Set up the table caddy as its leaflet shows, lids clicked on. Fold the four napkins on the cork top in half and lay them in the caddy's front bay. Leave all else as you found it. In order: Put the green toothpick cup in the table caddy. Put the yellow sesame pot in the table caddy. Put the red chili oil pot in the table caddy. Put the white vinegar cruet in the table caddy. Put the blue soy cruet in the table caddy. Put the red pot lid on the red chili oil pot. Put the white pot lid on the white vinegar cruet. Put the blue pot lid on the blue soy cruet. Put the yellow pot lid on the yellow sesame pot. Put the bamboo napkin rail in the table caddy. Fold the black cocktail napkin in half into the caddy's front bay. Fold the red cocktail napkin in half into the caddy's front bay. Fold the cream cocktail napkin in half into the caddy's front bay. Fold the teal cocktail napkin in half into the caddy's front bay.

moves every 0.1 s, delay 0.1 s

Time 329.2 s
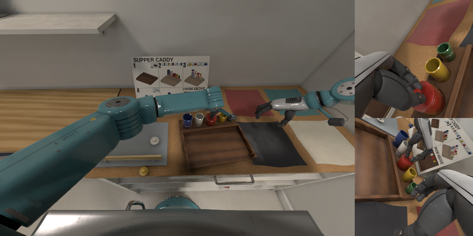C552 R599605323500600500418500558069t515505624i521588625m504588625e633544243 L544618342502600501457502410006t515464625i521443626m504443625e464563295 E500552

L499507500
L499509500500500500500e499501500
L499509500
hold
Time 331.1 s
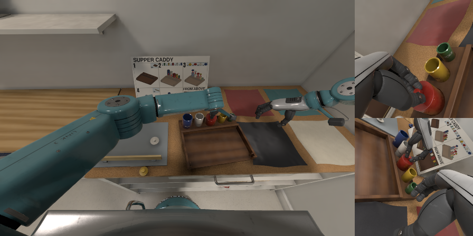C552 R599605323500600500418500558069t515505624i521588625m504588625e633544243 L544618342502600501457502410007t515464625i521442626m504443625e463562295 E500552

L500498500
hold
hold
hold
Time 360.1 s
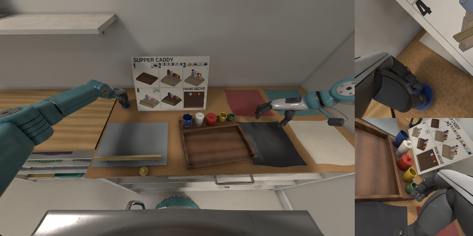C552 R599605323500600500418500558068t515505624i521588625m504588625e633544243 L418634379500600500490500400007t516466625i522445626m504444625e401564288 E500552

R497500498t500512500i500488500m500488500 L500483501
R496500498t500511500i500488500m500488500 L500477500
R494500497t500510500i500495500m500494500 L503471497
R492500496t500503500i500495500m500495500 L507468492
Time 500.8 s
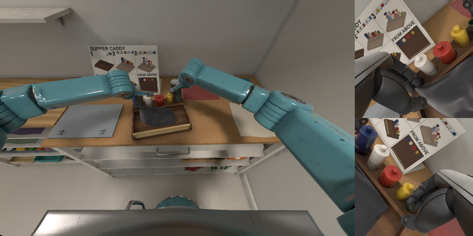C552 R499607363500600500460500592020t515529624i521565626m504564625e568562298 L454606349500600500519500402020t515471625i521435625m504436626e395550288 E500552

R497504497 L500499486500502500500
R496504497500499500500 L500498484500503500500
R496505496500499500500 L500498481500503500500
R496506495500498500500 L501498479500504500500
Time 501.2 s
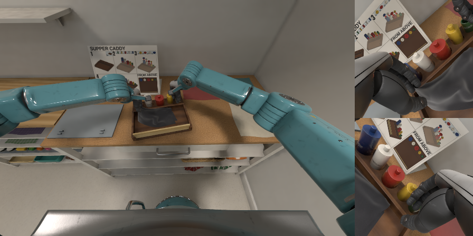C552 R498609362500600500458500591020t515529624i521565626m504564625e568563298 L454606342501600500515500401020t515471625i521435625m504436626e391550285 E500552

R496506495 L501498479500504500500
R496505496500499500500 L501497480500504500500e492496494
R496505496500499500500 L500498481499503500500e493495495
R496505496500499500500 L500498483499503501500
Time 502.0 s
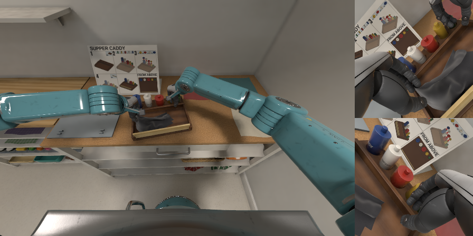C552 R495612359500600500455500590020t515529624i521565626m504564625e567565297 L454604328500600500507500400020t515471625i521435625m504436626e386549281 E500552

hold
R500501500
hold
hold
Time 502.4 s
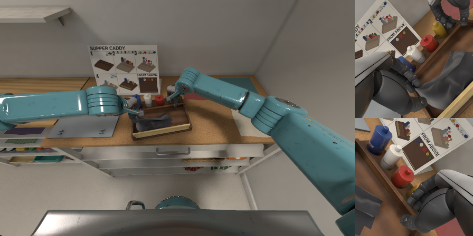C552 R495613359500600500455500590020t515529624i521565626m504564625e567565297 L454604327500600500507500400020t515471625i521435625m504436626e386549280 E500552

hold
R499501500t500495500i500505500m500505500
R496502499500499500500
R493503498
R491504497500499500500
R489506497500498500500
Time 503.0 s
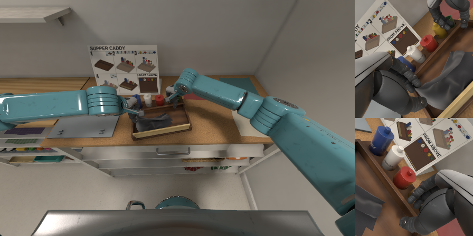C552 R493614358500600500455500589030t515525624i521569626m504569625e565566297 L454604328500600500507500400020t515471625i521435625m504436626e386549280 E500552

R487507496500498500500
R484508495500498500500
R483508495501497500500
R483509495501497500500
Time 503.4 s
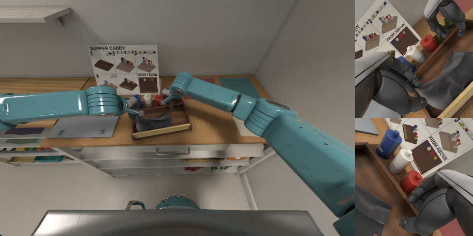C552 R488616357500600499452501588030t515524624i521570626m504569625e561567297 L454604328500600500507500400020t515471625i521435625m504436626e386549280 E500552

R484510495500497500500
R484512495
R486513496500498501500
R491516498e490503498
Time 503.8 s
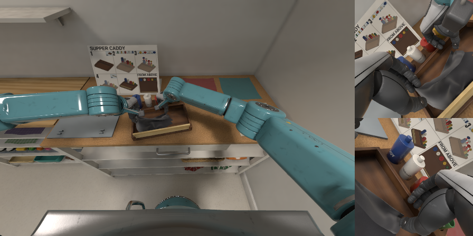C552 R481621355500600500449500586030t515524624i521570626m504569625e556569296 L454604328500600500507500400020t515471625i521435625m504436626e386549280 E500552

R494518499
R497518499
R498517499
R499513500
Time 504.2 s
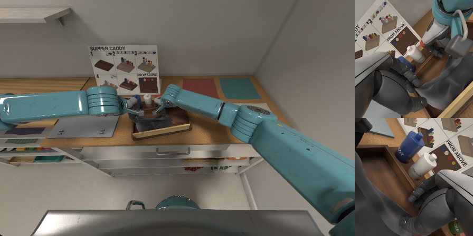C552 R478629354500600500448500585030t515524624i521570626m504569625e551572294 L454604328500600500507500400020t515471625i521435625m504436626e386549280 E500552

R500510500
R500507500
R500504500
R500502500
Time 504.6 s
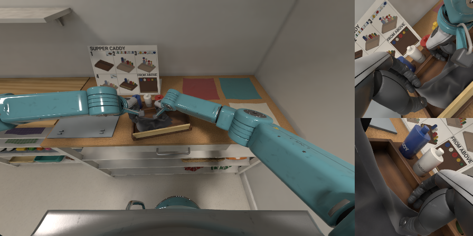C552 R477633354500600500448500585030t515524624i521570626m504569625e551573293 L454604328500600500507500400020t515471625i521435625m504436626e386549280 E500552

R500501500
hold
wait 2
R501501499t500506500i500494500m500495500
R501501498
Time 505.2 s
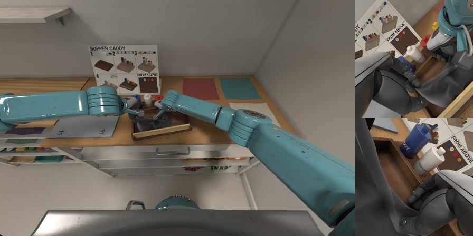C552 R478633354500600500448500585028t515525625i521568626m504568625e551574293 L454604328500600500507500400020t515471625i521435625m504436626e386549280 E500552

R502502498t500506500i500494500m500495500
R502502498t500505500i500494500m500495500
R501501497t500504500i500494500m500495500
R502501497t500505500i500494500m500495500
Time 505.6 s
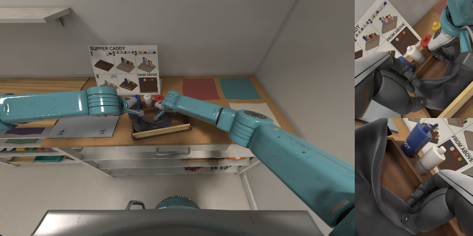C552 R478634353500600500448500585016t515531625i521561626m504562626e551574293 L454604328500600500507500400020t515471625i521435625m504436626e386549280 E500552

R502501498t500505500i500494500m500494500
R501501498t500505500i500493500m500494500
R501501498t500505500i500493500m500494500
R502501497t500506500i500492499m500494500
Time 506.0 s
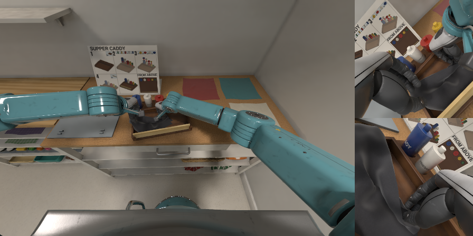C552 R479634352500600500448500585004t515536625i521555626m505556626e553574293 L454604328500600500507500400020t515471625i521435625m504436626e386549280 E500552

Rt500506500i500493498m500494499
Rt500508499m500493499
Rt500508499m500493499
Ri500499500m500498499
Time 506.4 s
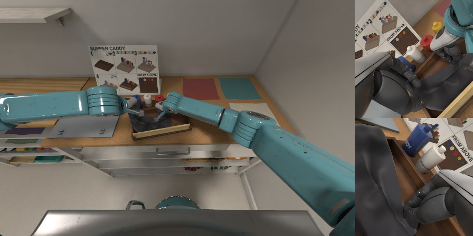C552 R479634351500600500448500585000t515539626i521547625m504550626e554575293 L454604328500600500507500400020t515471625i521435625m504436626e386549280 E500552

Rt501512496i499494498m500497498
Rt502520492i498489495m500495496
Rt503524490i498485493m500493496
hold
Rt505521491
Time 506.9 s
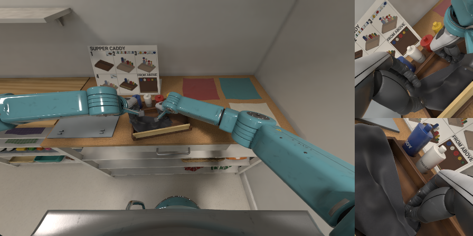C552 R479634351500600500448500585000t512543625i520548625m504548625e554575293 L454604328500600500507500400020t515471625i521435625m504436626e386549280 E500552

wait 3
R500499501
R500496501
R500493500
R500490500
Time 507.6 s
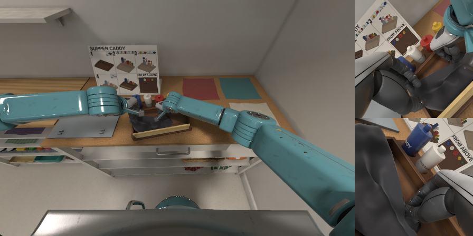C552 R479633351500600500448500585000t512544624i520548625m503548625e554574293 L454604328500600500507500400020t515471625i521435625m504436626e386549280 E500552

R500489500
R499488500
R500492500
hold
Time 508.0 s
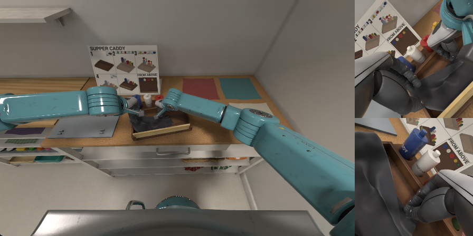C552 R479629351500600500448500585000t512544624i520548625m503548625e555573294 L454604328500600500507500400020t515471625i521435625m504436626e386549280 E500552

Rt503502499i501498499m501502500
Ri501501500
Rt503506498i500498499m501500500
Rt503514495i499493497m501497498
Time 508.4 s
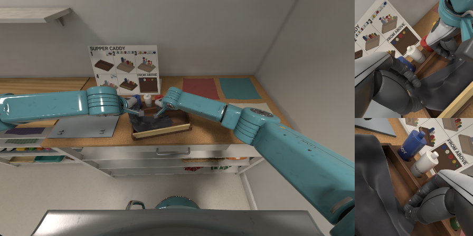C552 R479628351500600500448500585000t513542624i521550625m504550625e555573294 L454604328500600500507500400020t515471625i521435625m504436626e386549280 E500552

Rt502508497i499495498m500498499
Rt502503499i500498499m500499500
hold
Rm500499500
Rt501503499i500498500
hold
Ri500498500
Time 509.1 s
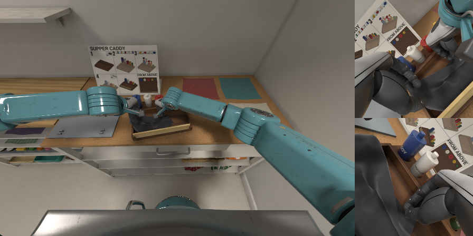C552 R479628351500600500448500585000t514543624i522551626m504550625e555573294 L454604328500600500507500400020t515471625i521435625m504436626e386549280 E500552

Rt501502499i500499499
Rm500500499
Rt501502499i500501500
hold
hold
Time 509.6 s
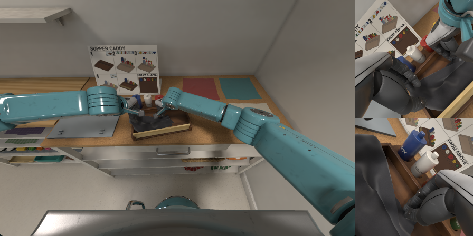C552 R479628351500600500448500585000t513541624i522548625m504550625e555573294 L454604328500600500507500400020t515471625i521435625m504436626e386549280 E500552

Rt501504499i501501500m500499500
hold
Ri501502500
Rt501503498
Rt501502498
Rt501503499
Rt501504499i500502500 Lt500502500i500499500m500498500
R502499501 L498500500t500507500i500493500m500492500
R504497502 L496499501t500512500i500488500m500488500
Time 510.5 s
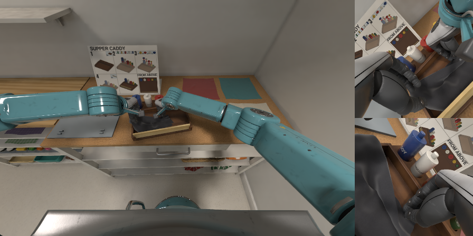C552 R479628351500600500448500585000t513541624i522548625m504549625e555573294 L454604328500600500507500400025t515473625i521434625m504433626e385549280 E500552

R507495504500501500500 L493497502
R510493506500502499500 L490496503
R514492507500503499500i501503500 L487495504
R516490508500503500500 L484494504
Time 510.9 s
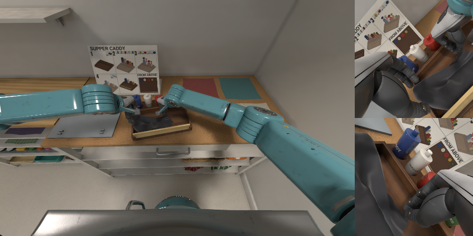C552 R483626353500600500449500586000t513541624i522548625m504549625e557572294 L451603329500600500507500400044t515483625i521424625m504424626e384548278 E500552

R516489509500503500500 L483494504
R516489509500503500500e512491504 L484494504
R514491507500503500500 L486494504
R512493506 L489496503
